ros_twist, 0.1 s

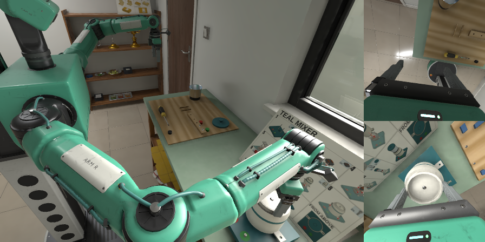R 665 -529 146, 0 1 -100, -49 -87 -1, 93. L 553 458 313, 0 0 -100, 0 -100 0, 110. Base. Camera 275 -729 647, 30 76 -57, 94 -35 3

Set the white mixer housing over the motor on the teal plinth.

right_twist: {linear: {x: -0.001, y: 0.003, z: -0.026}, angular: {x: 0.00, y: 0.00, z: 0.00}}
right_gripper: {position: 0.086}
left_twist: {linear: {x: 0.000, y: 0.000, z: 0.000}, angular: {x: 0.00, y: 0.00, z: 0.00}}
left_gripper: {position: 0.110}
cmd_vel: {linear: {x: 0.000, y: 0.000}, angular: {z: 0.00}}
